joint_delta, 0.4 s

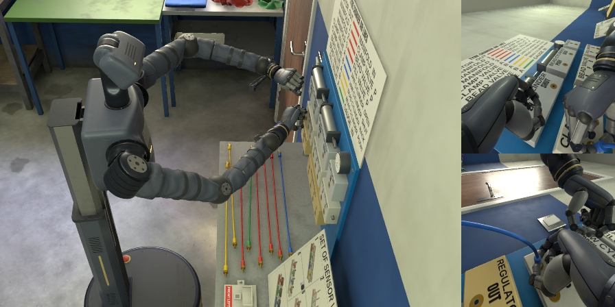R joints 53 -11 -55 48 -103 -7 103, 721 218 1049, 86 31 -40, 8 70 71, 4, tips 18 31 107, 18 58 108, 6 43 74, -10 40 66, -22 39 59. L joints 88 52 -102 70 23 46 34, 697 211 1164, 70 -56 -43, 12 70 -71, 0, tips 17 -40 106, 20 -52 108, 7 -43 68, -10 -41 60, -21 -40 55. Torso joints 760. Base. Camera 213 -1158 2197, 11 72 -68, 99 -14 1

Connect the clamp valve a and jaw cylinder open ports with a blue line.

R579509354423498433674496t502523488i504483487m500500496r500500496l501501497 L498494499488500505502500t501498499i500501499m500500501r500500500l500500500 B500500500
